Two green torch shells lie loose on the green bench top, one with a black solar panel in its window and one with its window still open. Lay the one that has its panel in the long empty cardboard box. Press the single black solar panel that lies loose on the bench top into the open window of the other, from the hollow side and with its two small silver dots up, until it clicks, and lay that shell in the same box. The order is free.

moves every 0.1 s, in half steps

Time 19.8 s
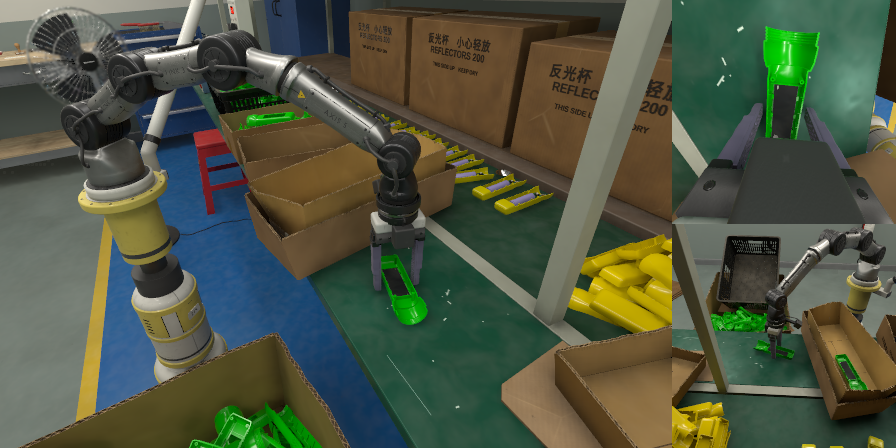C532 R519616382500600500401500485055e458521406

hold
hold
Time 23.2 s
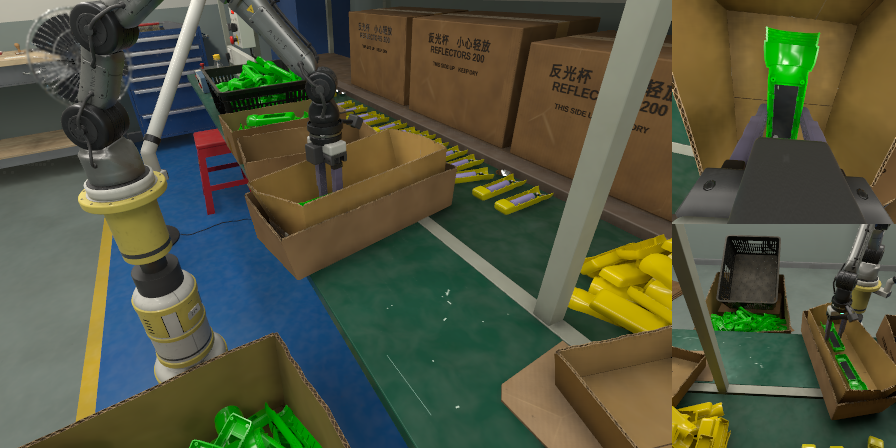C532 R490601430500600500440500580042e439486433

R502518501
R500506500
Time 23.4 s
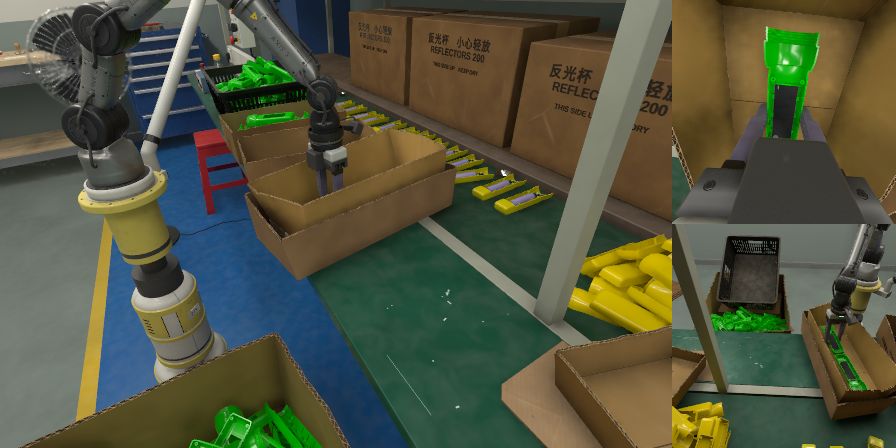C532 R490603430500600500440500580042e440487433

hold
hold
R500500500
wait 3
R500500500500500500512
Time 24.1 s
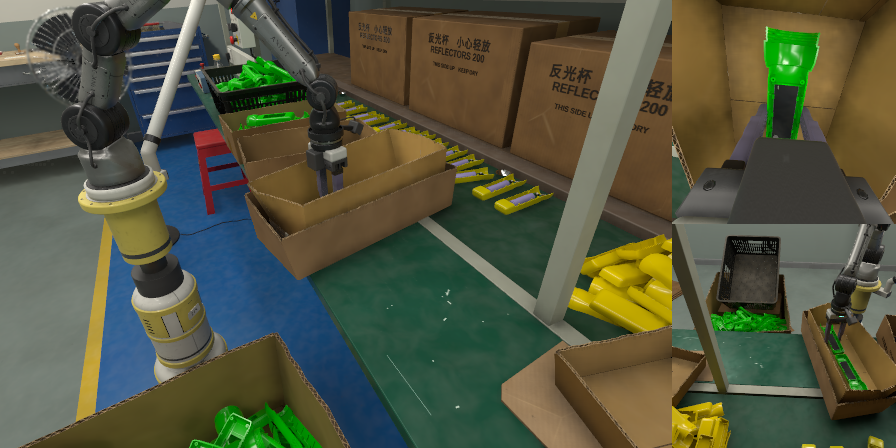C532 R490603430500600500440500580042e440487433

hold
hold
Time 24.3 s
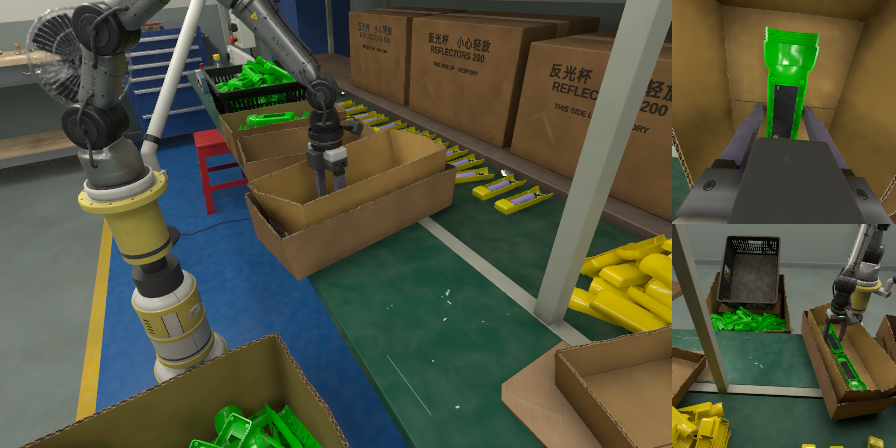C532 R490603430500600500440500580054e440487433

hold
R500494500
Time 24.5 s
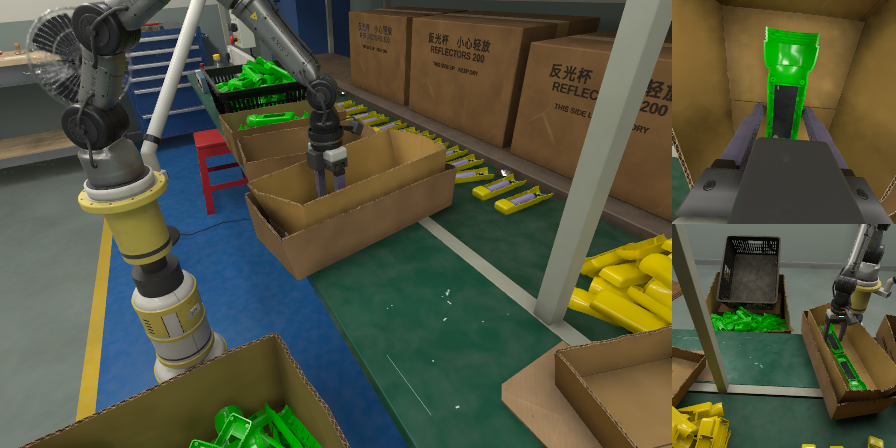C532 R490603430500600500440500580054e440487433

R500478500
R500458500
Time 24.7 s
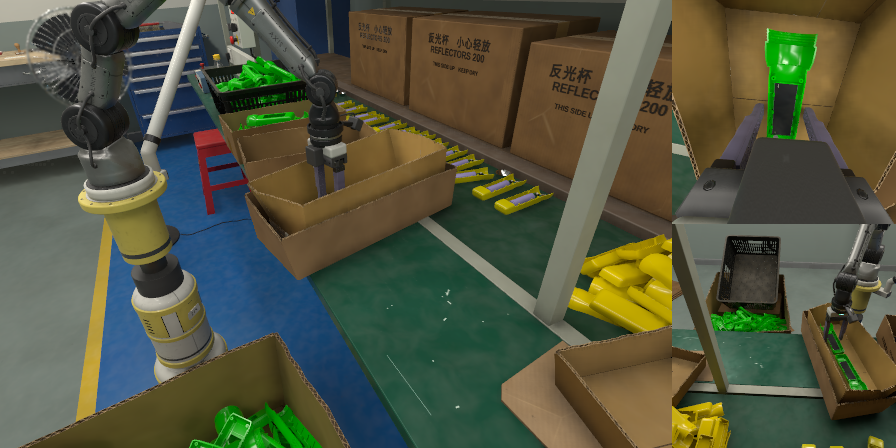C532 R490600430500600500440500580054e439486434

R500438500
R500424500
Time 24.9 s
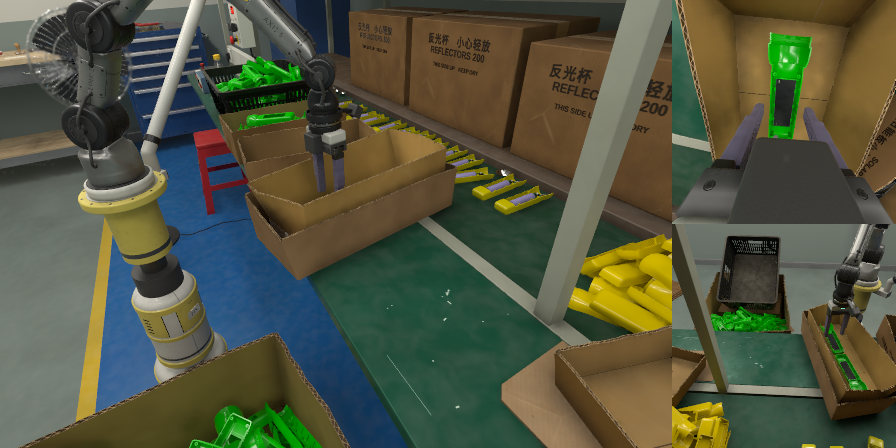C532 R490592430500600500440500580054e436483434

R500416500
R500416500
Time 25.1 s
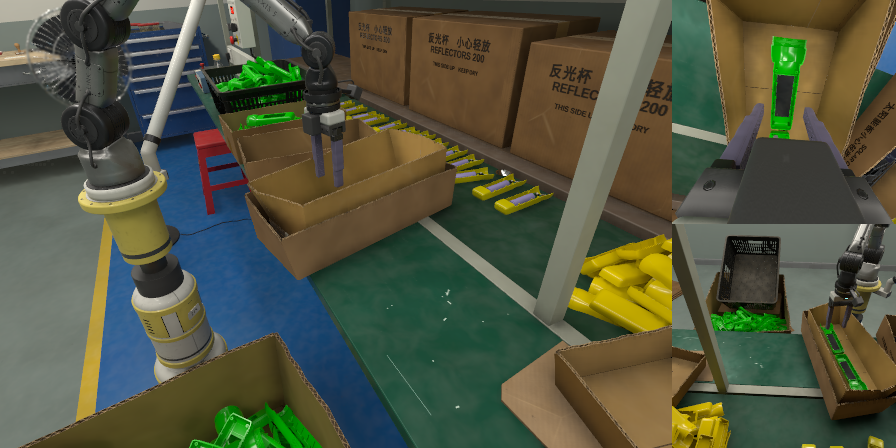C532 R490585430500600500440500580054e432478434

R500424500
R500438500
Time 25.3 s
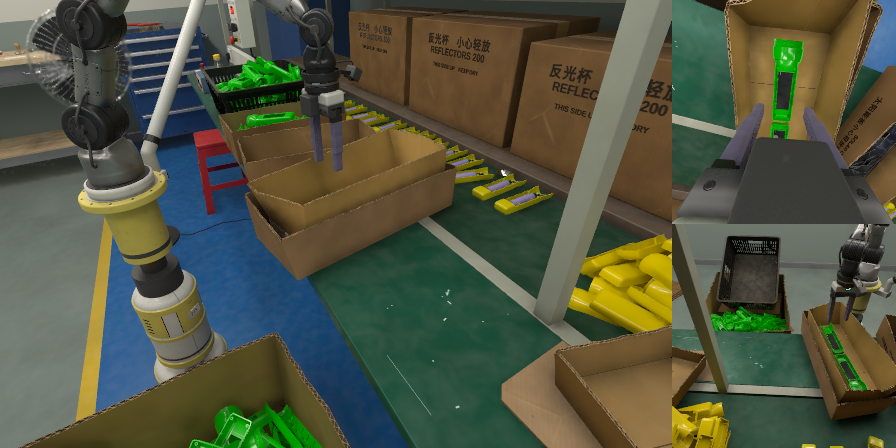C532 R490575430500600500440500580054e428475434

R500456500
R500472500
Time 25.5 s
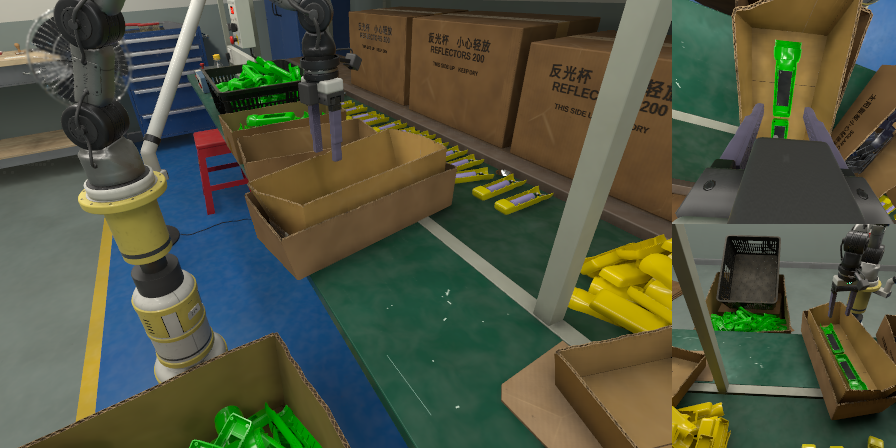C532 R490571430500600500440500580054e426473434

R500488500
hold
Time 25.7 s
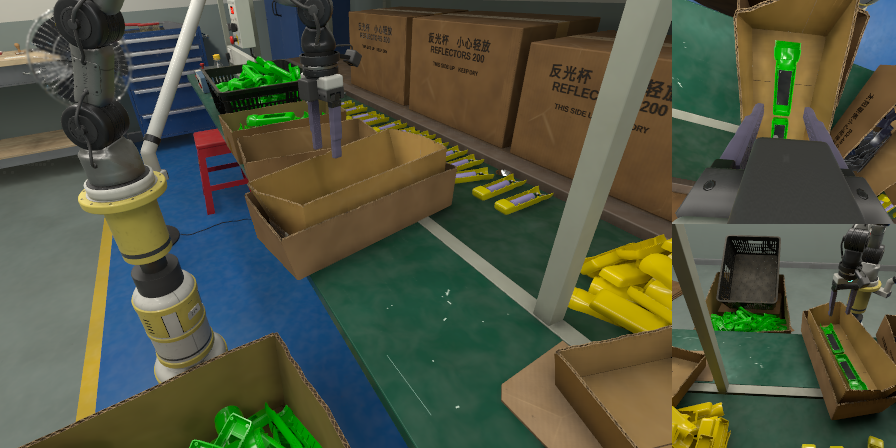C532 R490570430500600500440500580054e425473434

hold
hold
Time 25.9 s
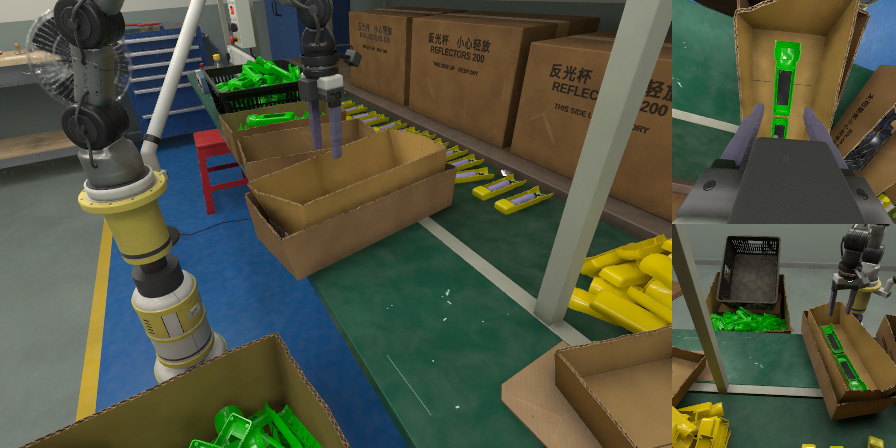C532 R490570430500600500440500580054e426473434

hold
hold
